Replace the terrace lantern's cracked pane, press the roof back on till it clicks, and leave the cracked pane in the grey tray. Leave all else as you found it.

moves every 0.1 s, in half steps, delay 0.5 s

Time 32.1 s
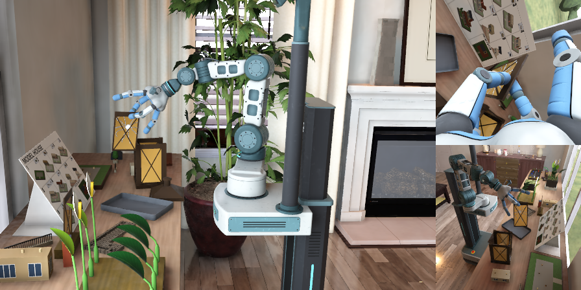C513 R418578690419558493468466588000t500493656i597500656m500508657r403500656e538527676

R508544475505466503500e465514533
R508542475505466503500
R508544475507464504500
R505548473507464504500
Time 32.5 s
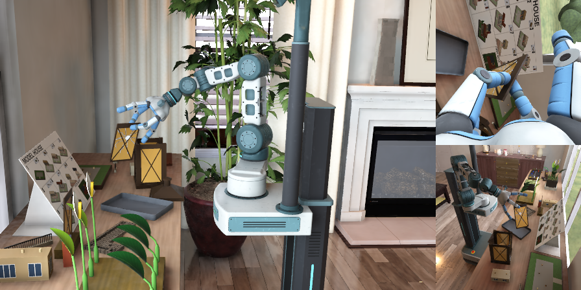C513 R420588683422557474446461575000t500493656i597500656m500508657r403500656e533527679

R509556473509466505500
R515564474509470508500
R518568478509480512500
R518568485508492514500
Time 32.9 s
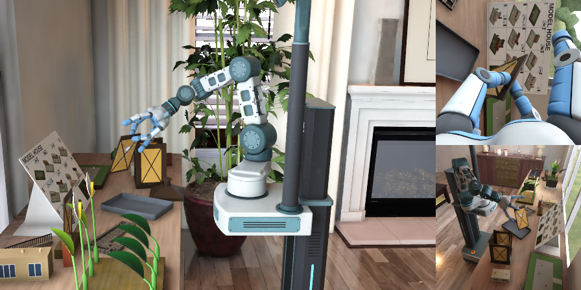C513 R422599676431557456428455554000t500493656i597500656m500508657r403500656e523530687

R517552491506498510500
R514536496505500508500
R505518499
hold
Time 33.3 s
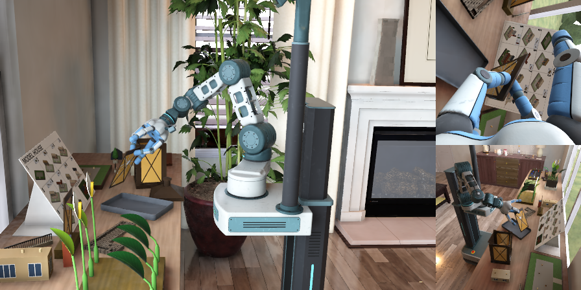C513 R424610671438557446422449535000t500493656i597500656m500508657r403500656e516533691

hold
hold
hold
R505512496501500505500
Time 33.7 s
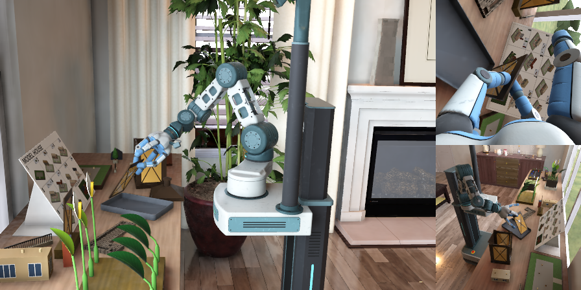C513 R427620669435554446425442532000t500493656i597500656m500508657r403500656e513536694

R509524493502500508500
R511532493503500511500
R511536493505500512500e495524509
R514540492506502513500t500527480m500458461
R517538491505502515500
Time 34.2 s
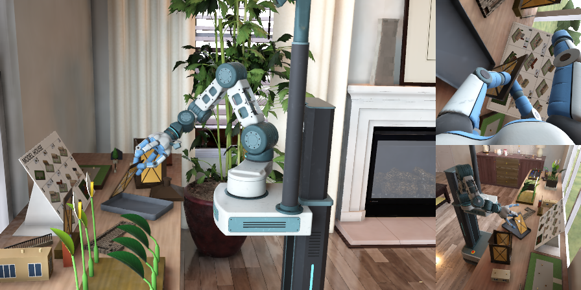C513 R427620669435554447425442532000t500493656i597500656m500508657r403500656e513536694

R519536491508500518500
R522534490508500521500
R522526490508500521500
R516520493508498514500t500521486m500466473
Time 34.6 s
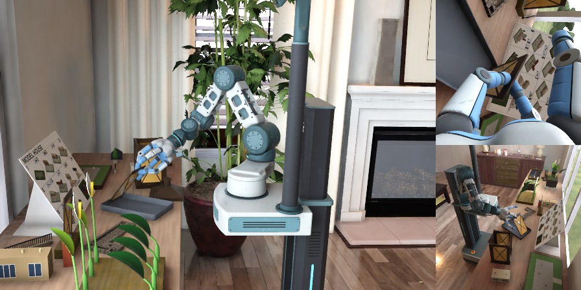C513 R429627668431550448430435530000t500493656i597500656m500508657r403500656e512540696

R509514493513492501500t500507496m500487493
R504508493521486492500t500499500m500501500
R503510490524482486500t500497500m500503500
R504516489525482485500t500501499m500500499
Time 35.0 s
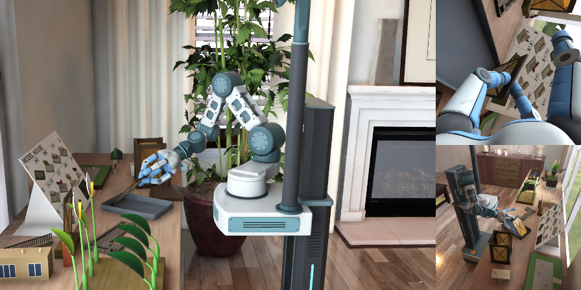C513 R433635666424542451441423526000t500493656i597500656m500508657r403500656e509549700

R503522488525482485500t500499499m500502499
R502524485527482486500t500495500i505500498m500506500r495500498
R500526484527484486500t500480500i515500492m500521500r486500493
R500528484525484485500t500487500i515500491m500510501r485500492
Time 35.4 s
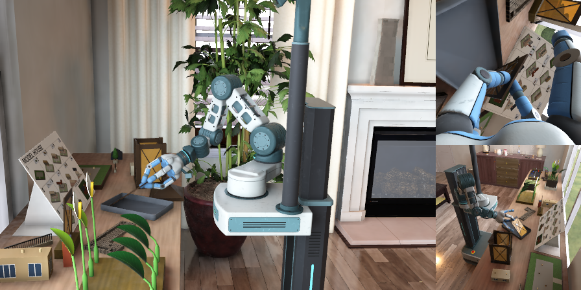C513 R435638664426546451441421515000t500491657i597500656m500509657r403500656e509548698

R498530483526482483500t500485500i514500491m500515500r485500491
R494528483528482484500t500495500i510500492m500506500r487500490
R492524482527484486500t500485500i511500491m500517500r489500491
R494520483524484486500t500485501i509500493m500516501r491500493
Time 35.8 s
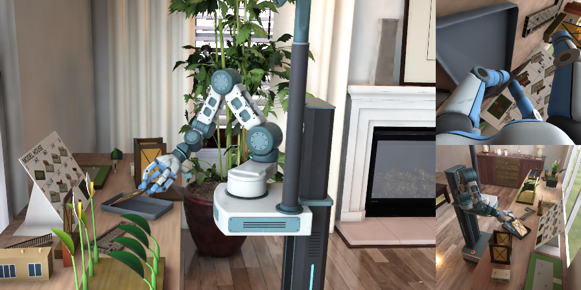C513 R436643662438563452432427491005t500488657i598500656m500512656r403500656e508542692

R505510487515490490500r494500495
R516502489i503500497m500507500
R524500491
R523500493
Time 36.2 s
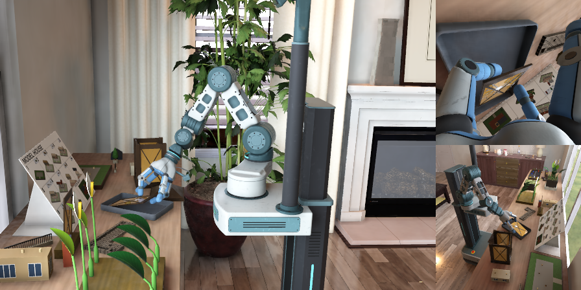C513 R436650658454579460427440466040t500470657i616500645m500529657r384500645e502538684

R516494493m500501500
R509490496
hold
R501498498
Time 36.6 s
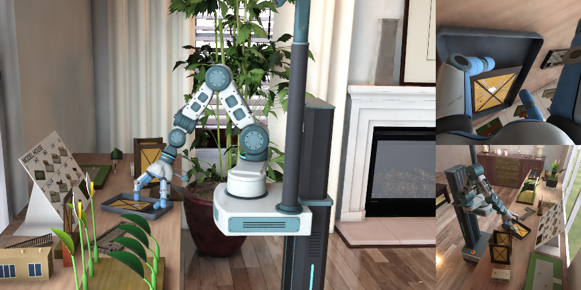C513 R437652655460585465426448457068t500456658i623500639m500543658r376500638e502537681

hold
hold
R501486498
R504468498
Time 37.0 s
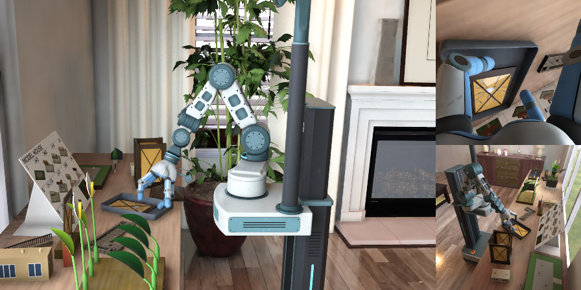C513 R441651654460585465426448457070t500455658i624500638m500544657r376500638e505536680

R506448494
R503436488497500498500t500507500m500494500
R485432470493502491500t500513500m500488500
R466436452489504484500t500513500m500488500
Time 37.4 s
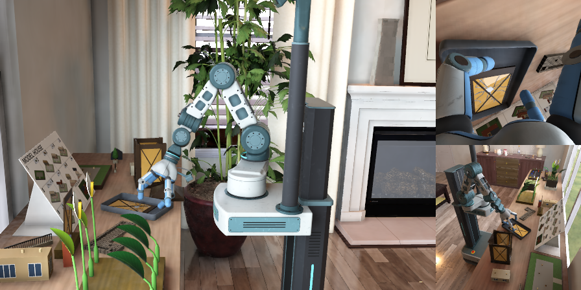C513 R441651654460585465426448457070t500455658i624500638m500544658r376500638e505536680

R447446436484504479500t500512500m500488500
R438456429481504477500t500506500m500495500
R435460425481504477500t500504500m500495500
R435460425481504477500t500504498m500495498e419522492
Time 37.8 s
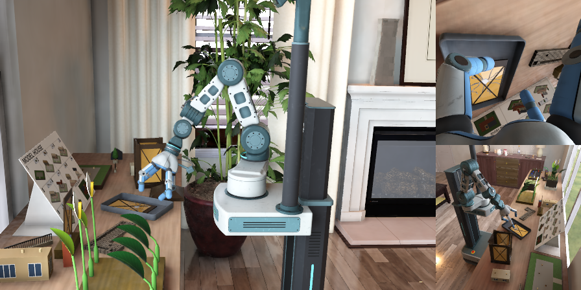C513 R442641652461585464426448458068t500456658i624500638m500544658r376500638e513531679

R435460425481506477500t500509496i497500502m500487495r503500502e414528489
R434460426479506476500t500503499i499500500m500497499r501500500
R434460426479506476500t500505498i498500502m500493497r503500502
R434462426479506476500t500495502i502500498m500505503r498500498
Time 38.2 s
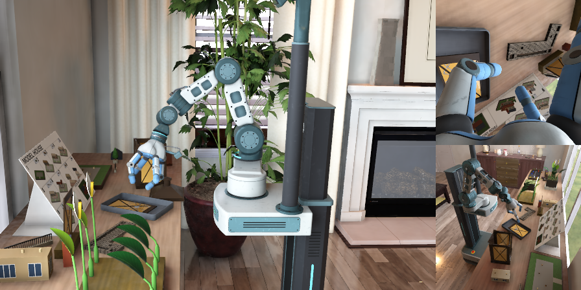C513 R432629640472585456418455465040t500472658i624500638m500530658r376500638e507531678

R435460425479506476500r499500499
R433460424479506476500r499500499
R435462422478506478500r499500500
R436462423478506478500
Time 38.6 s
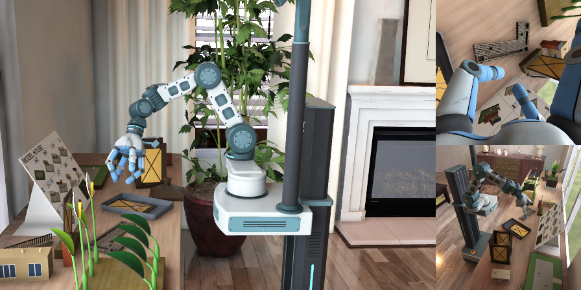C513 R419620623485582446409467474024t500478655i622500640m500522655r378500639e488536675

R437462426479506476500
R439470430480506479500
R456492441484504484500
R474512457490502489500
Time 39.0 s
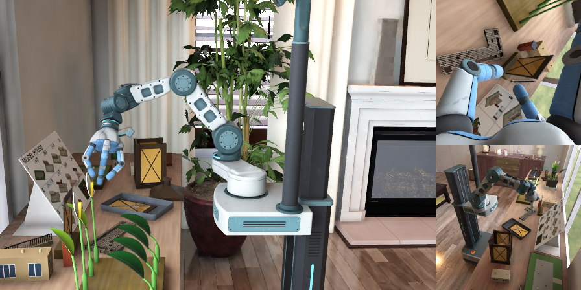C513 R405611607497576435403481482032t500474657i624500638m500526657r377500638e466542670

R486522476493502496500
R496524486
R500514496
hold
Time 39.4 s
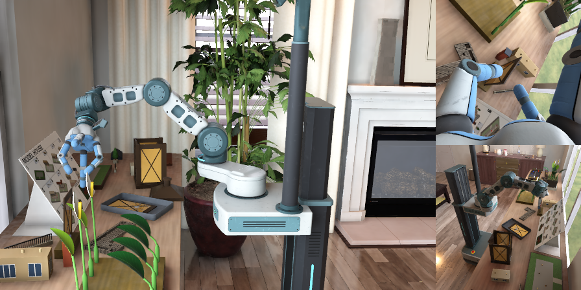C513 R392603591506566425401496488034t500474657i624500638m500526658r376500638e444551660

hold
hold
hold
hold
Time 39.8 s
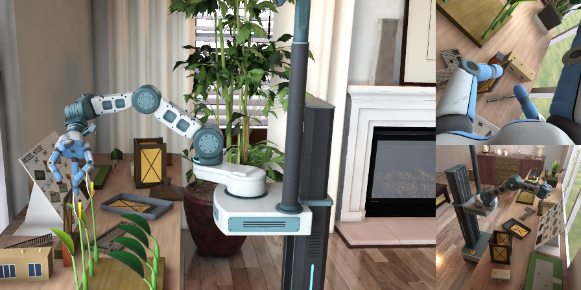C513 R388607584509562422401500489034t500474657i624500638m500526658r376500638e438556656

R505506487500502504500t500502499m500495498
R509512477499504509500t500509496i497500503m500485493r502500502
R508522482500504507500t500504500i499500500m500495500r500500499e527494502
R503532488501504505500e516502500
R499538495t500499503m500502504e506510501
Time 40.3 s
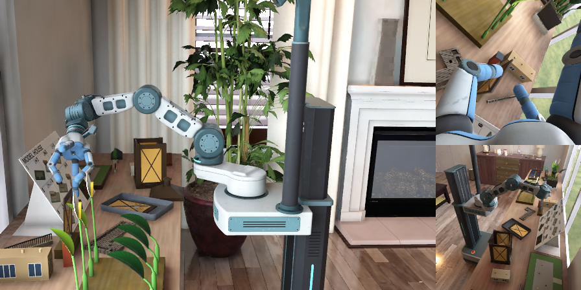C513 R388607584508562422401500489034t500474657i624500638m500526658r376500638e438556656

R499536497t500502501i501500499m500499501
R497534501t500504500m500497500
R497528501t500507497i499500500m500489495r501500501
R500516500t500515492i497500503m500476487r504500503
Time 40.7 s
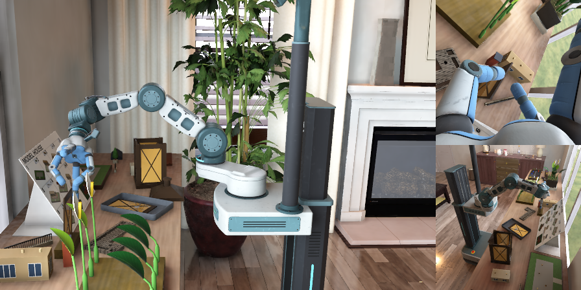C513 R390610581504562421400496491019t500480655i623500639m500517654r377500639e442554656

Rt500504498i499500500m500494497r501500500
Rt500507497i495500504m500490495r503500502
R500500500t500507496i493500505m500491494r507500505
Rt500517490i493500506m500477483r505500504
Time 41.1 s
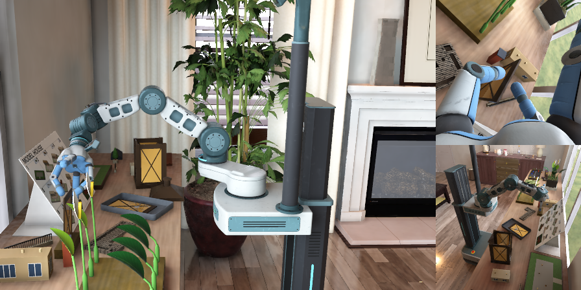C513 R389618580503562421400494492020t500480657i624500638m500519657r376500638e442557656

R500498500t500521485i493500505m500470475r506500505
R500486500i493500505r506500505
R502472501t500521486i493500505m500470475r507500505
R503460499i493500505r507500505
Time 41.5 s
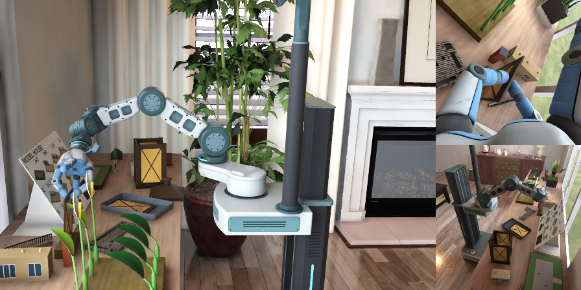C513 R389620580503562422400494492001t500487654i622500640m500508652r379500640e442558656

R502454501i493500504r507500505
R503456499i494500504r507500504
R503466499r507500504
R502480501i496500502r507500504
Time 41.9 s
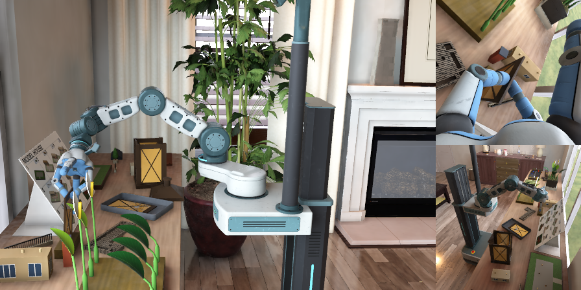C513 R389619580503562422400494492000t500490653i613500647m500506651r385500645e442557656

Ri499500500r507500504
hold
Ri498500501r503500501
R500498500i496500502
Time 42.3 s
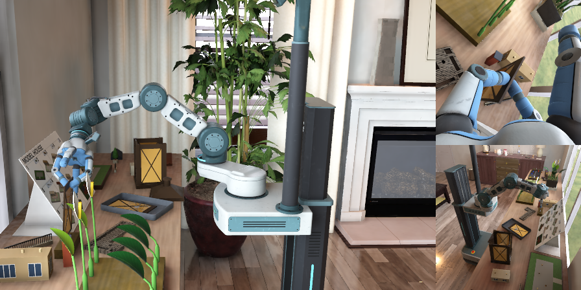C513 R390610580502562422400494492000t500490653i605500652m500506651r393500651e444553656

R504490509498506499500
R508478521498514499500
R514464539500524500500
R519454551500532500500
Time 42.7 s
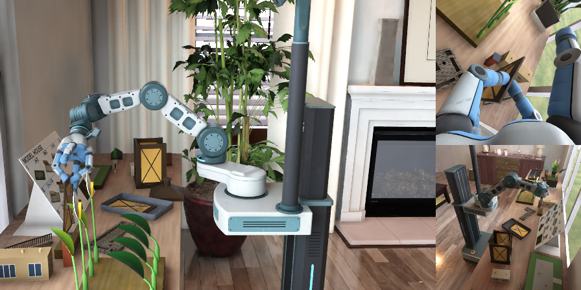C513 R390608580503562422400494492000t500490653i602500654m500506651r401500655e444553656

R521450554500534500500
R520448556501534498500
R521448554501536498500
R521446554501536498500
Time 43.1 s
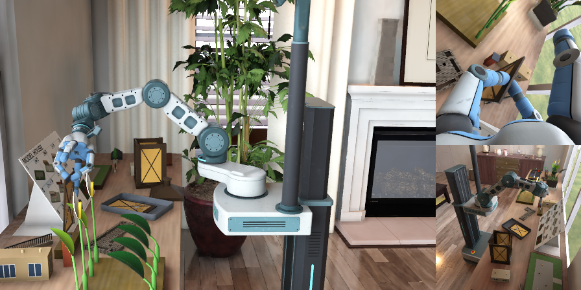C513 R391605583497561421400495499000t500490653i599500655m500506651r402500656e452547660

R521446554500534500500
R520448553500534500500
R521448554501536498500
R521446554501536498500
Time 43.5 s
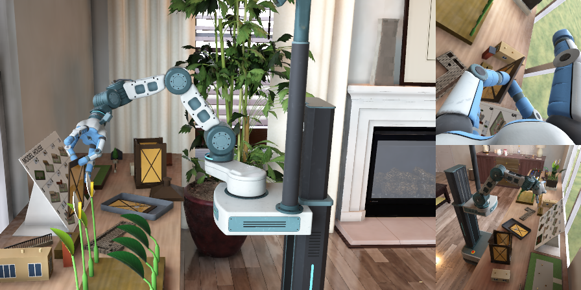C513 R394595593480562424402495522000t500490653i599500655m500506651r402500656e467538666

R520446553499536497500
R519450555499536497500
R519454558500536500500
R521458559500536500500
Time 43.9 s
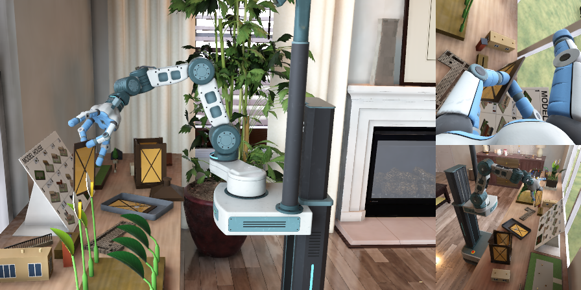C513 R398584605461561432412496547000t500490653i599500655m500506651r402500656e487530670

R523464560501536498500
R522470562501534498500
R523478564501536498500
R524484565500536500500
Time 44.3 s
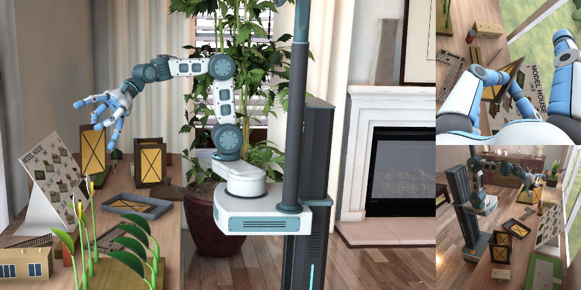C513 R402571619443562446430497572000t500490653i599500655m500506651r402500656e509527674

R523490567500536500500e544506524
R524496570501536498500
R525500573501536498500
R523500571500536500500
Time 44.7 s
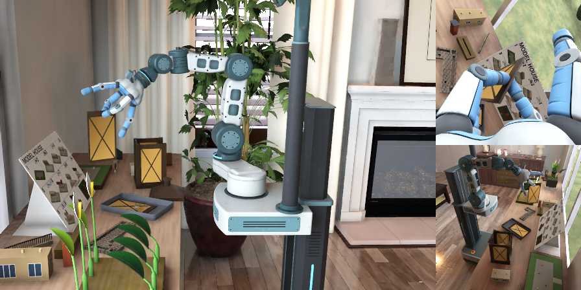C513 R407564633431562463451498587000t500490653i599500655m500506651r402500656e522528676

R523500571500536500500
R523500571500536500500
R523502571499536497500
R523500571499536497500
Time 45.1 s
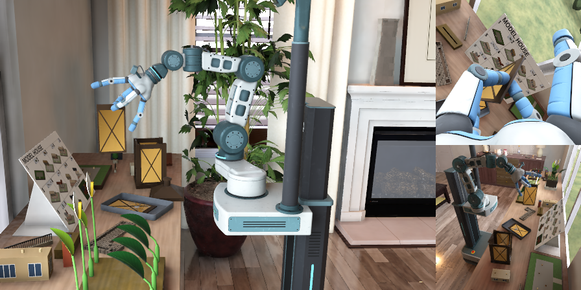C513 R412562649424563483477499597000t500490653i599500655m500506651r402500656e531529681

R523500571500538500500
R520500572502538501500e494490503
R520500572501536498500e494490494
R524500574501536498500
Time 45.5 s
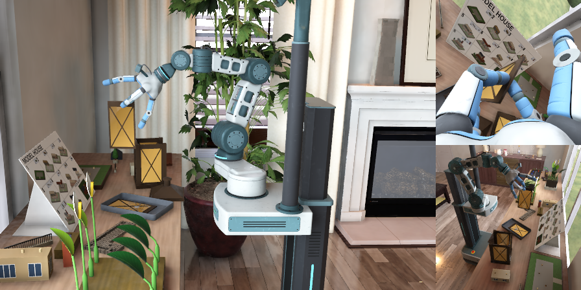C513 R417562663422562500500499600000t500490653i599500655m500506651r402500656e534531685

R520502572500536500500
R520500572500536500500
R522500573500536500500
R522500573500538500500
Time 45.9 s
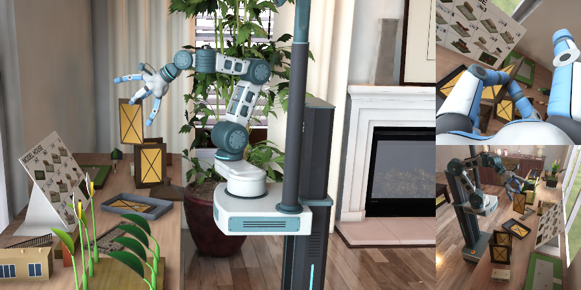C513 R422562679425563520527500596000t500490653i599500655m500506651r402500656e535531687

R522500573500538500500
R520500572500536500500
R520500572500536500500
R522500573500536500500
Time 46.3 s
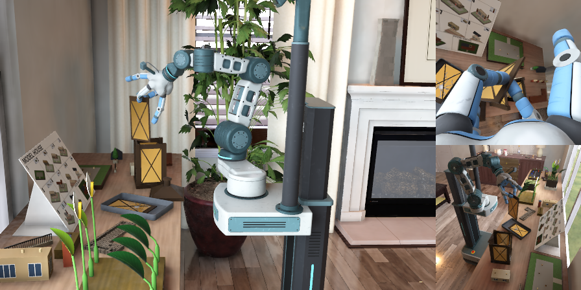C513 R428562698435564541554501584000t500490653i599500655m500506651r402500656e533530684

R522500573502536501500
R524500574502536501500
R522502573500536500500
R519504569500534500500
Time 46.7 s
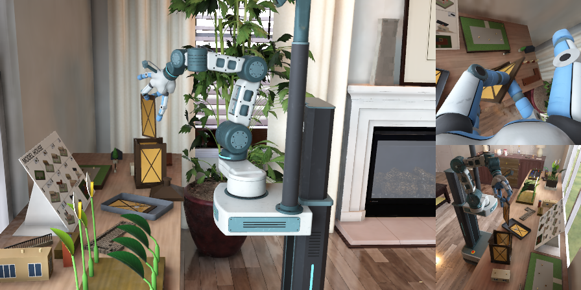C513 R433562712446564555572502569000t500490653i599500655m500506651r402500656e531528681

R514518555502528501500
R511530537502520501500
R508534518
R503528506500502500500
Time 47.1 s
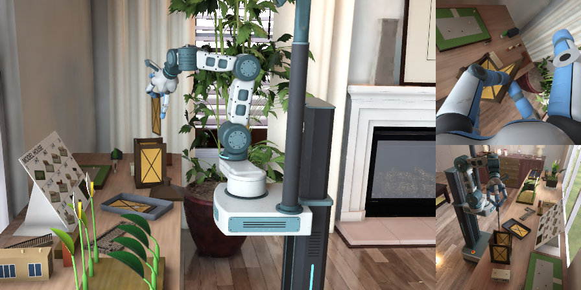C513 R438563728463564567588502547000t500490653i599500655m500506651r402500656e524527677

R501516498
R498506496
hold
hold
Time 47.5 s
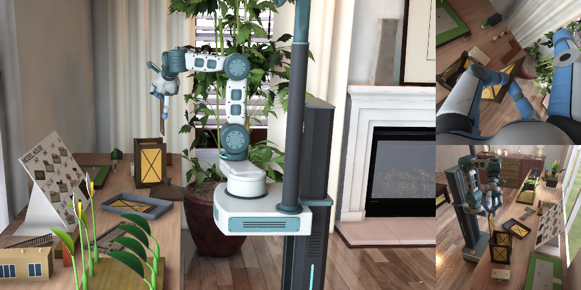C513 R442566741478564573596502527000t500490653i599500655m500506651r402500656e517527676

R500502500
R498506499497498501500
R498510499
R500510500
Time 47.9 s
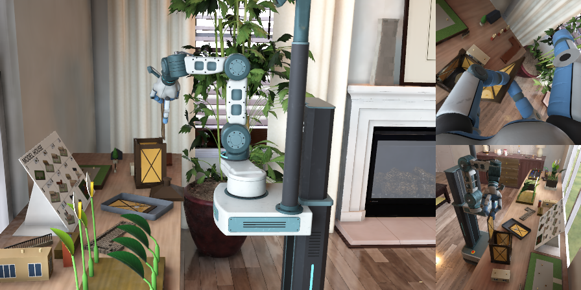C513 R442570741478564574596502526000t500490653i599500655m500506651r402500656e517527677

R500508500
R499504502
hold
R499500502
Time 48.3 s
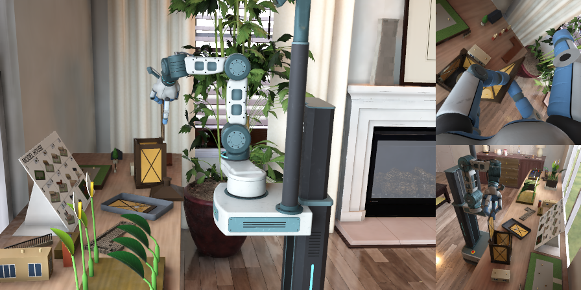C513 R442572741477565573596503527000t500490653i599500655m500506651r402500656e518527677

R500504500502500501500
R502506497504500500500
R503506490506500501500
R502506489506500501500
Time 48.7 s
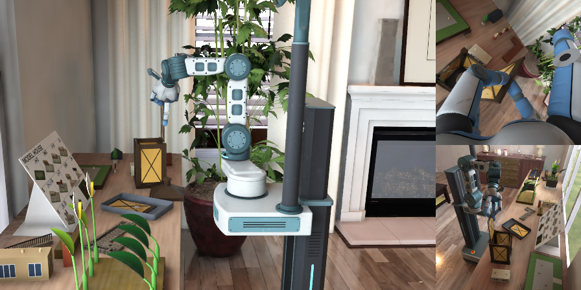C513 R442573742477565573596503527000t500490653i599500655m500506651r402500656e518527677

R501506494
R499504497
hold
hold
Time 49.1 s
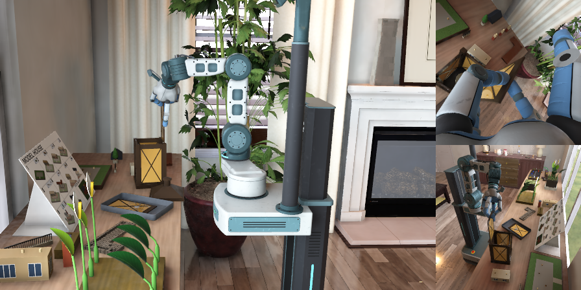C513 R442574741477563574596503527000t500490653i599500655m500506651r402500656e519527677

R502500501
hold
hold
hold
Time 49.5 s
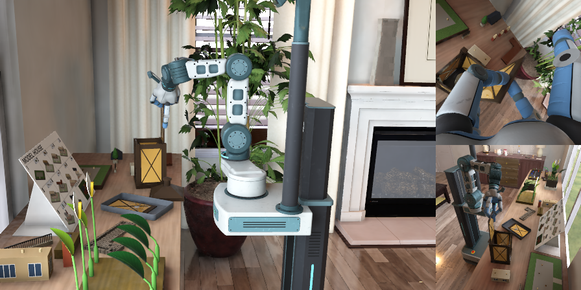C513 R442575740477562575596502527000t500490653i599500655m500506651r402500656e519527677

R499500497
R499502497
R499504497
R500504500
hold
R502504501
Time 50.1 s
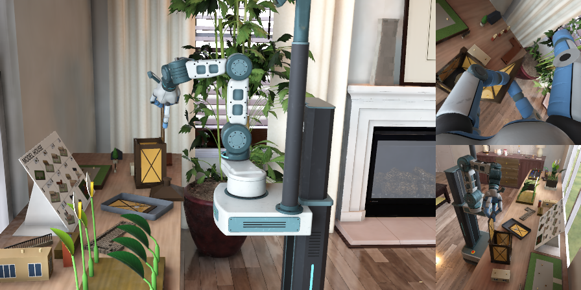C513 R442575740477562575596502527000t500490653i599500655m500506651r402500656e519527677

R500504500
R500504500
R500506500
R500508500
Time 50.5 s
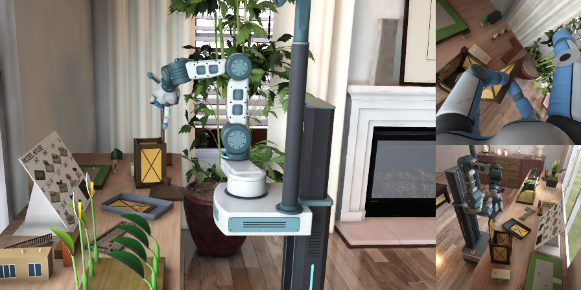C513 R442576740477562575596502527000t500490653i599500655m500506651r402500656e519527677

hold
hold
hold
R500514500
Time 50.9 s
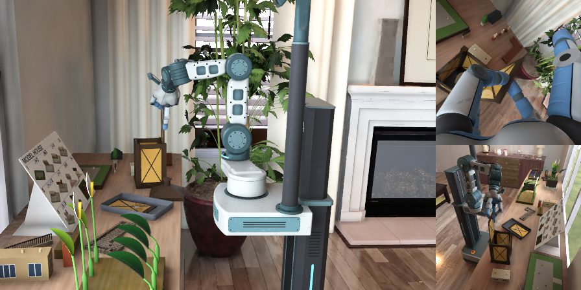C513 R442577740477562575596502527000t500490653i599500655m500506651r402500656e519527677

R500530500497500501500
R500544500491498499500
R500552500484498495500
R501558503478500494500
